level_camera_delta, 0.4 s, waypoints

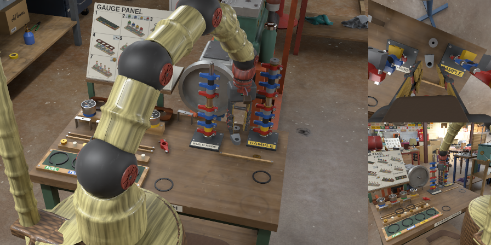R 209 950 1297, 0 100 0, 99 0 15, 41. Camera 1806, 1 59 81, 100 -2 0

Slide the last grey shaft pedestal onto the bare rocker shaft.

R499544501
